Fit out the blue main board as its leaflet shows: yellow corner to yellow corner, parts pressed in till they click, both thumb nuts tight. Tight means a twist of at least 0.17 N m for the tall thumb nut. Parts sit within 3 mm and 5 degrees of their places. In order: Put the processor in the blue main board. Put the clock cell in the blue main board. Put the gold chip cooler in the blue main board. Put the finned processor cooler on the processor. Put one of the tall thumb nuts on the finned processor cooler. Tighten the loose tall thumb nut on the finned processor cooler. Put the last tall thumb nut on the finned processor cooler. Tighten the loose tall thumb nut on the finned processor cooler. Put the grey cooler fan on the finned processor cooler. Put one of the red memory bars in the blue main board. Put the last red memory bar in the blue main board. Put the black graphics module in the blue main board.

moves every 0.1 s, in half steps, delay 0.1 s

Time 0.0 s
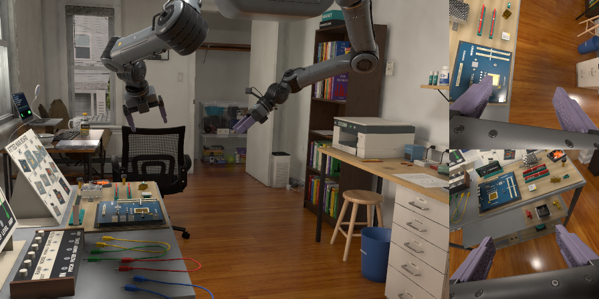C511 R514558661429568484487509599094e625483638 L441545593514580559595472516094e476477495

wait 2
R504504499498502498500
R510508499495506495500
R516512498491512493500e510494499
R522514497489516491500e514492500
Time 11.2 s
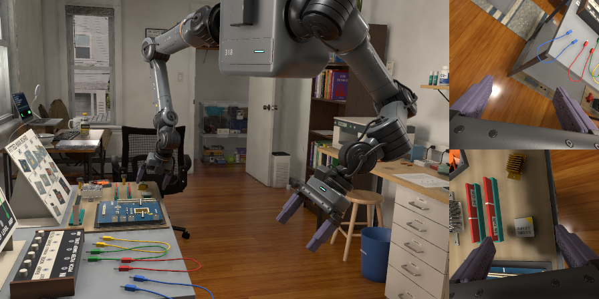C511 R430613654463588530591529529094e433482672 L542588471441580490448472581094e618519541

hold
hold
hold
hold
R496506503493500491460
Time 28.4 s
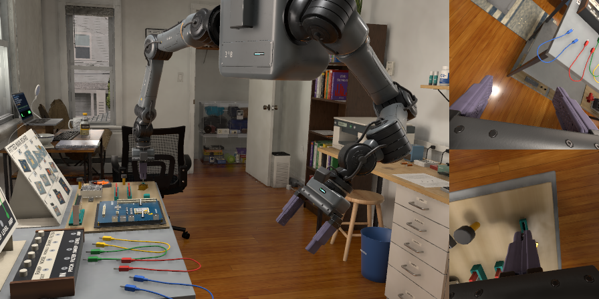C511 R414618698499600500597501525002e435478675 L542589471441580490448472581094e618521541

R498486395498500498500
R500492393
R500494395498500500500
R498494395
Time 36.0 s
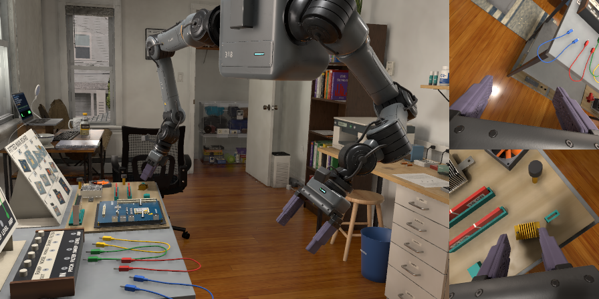C511 R420614686454588509519500598046e437478676 L542589471441580490448472581094e618521541

hold
hold
R492516503
R485530506
R484536504
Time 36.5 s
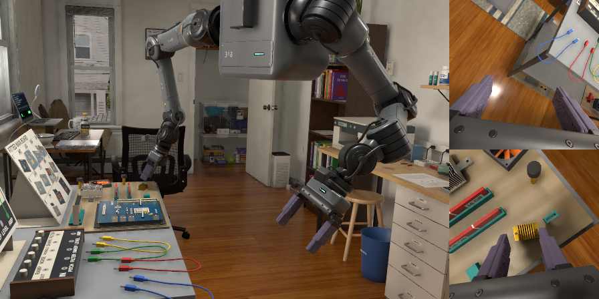C511 R419615687454588509519500598046e437479676 L542589471441580490448472581094e618521541

R485534506500502500500
R486526504e494526489
R492516503e492518489
R496508503
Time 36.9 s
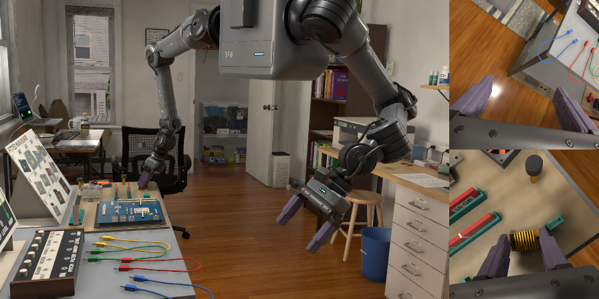C511 R416622688454588509520500598046e436486674 L542589471441580490448472581094e618521541

R500504502
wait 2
R500500500500500500460
R500500500500500500460
R500500500500500500460
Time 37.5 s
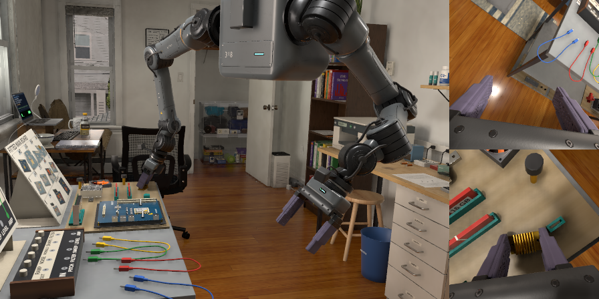C511 R415624688454588509520500598046e435488673 L542589471441580490448472581094e618521541

hold
R500500500500500500469
hold
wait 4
R499476494500498500500
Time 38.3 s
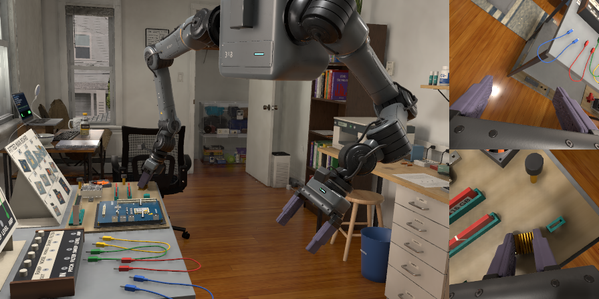C511 R415624688454588509520500598029e435488673 L542589471441580490448472581094e618521541

R498452484
R492446457500492500500
R490454423500486498500
R491468400500484498500
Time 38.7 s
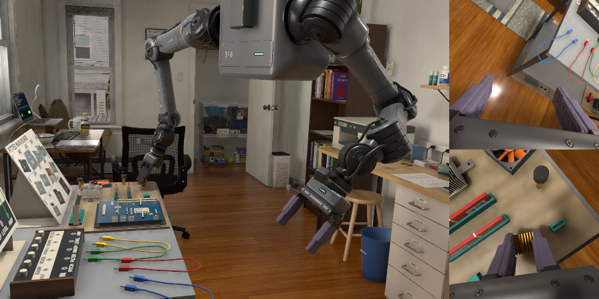C511 R414615683454588508517500599029e436479675 L542589471441580490448472581094e618521541

R490484394498484498500
R490492392498482498500
R490496392500482500500
R488498393500482500500
